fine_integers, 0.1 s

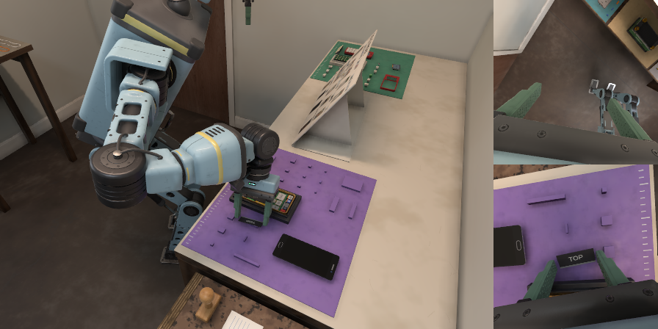R 349 -494 22, -8 -30 -95, -94 35 -3, 66. L 345 429 208, 0 0 -100, 0 -100 0, 110. Base. Camera 332 -1022 689, 0 74 -68, 100 0 0
34859,-49440,2169,16390,-23806,2985,6611,34543,42893,20850,31415,13,6,11000,0,0,0

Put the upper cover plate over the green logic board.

34759,-49541,1669,16406,-23806,2962,6611,34545,42889,20849,31416,13,6,11000,2,0,-1
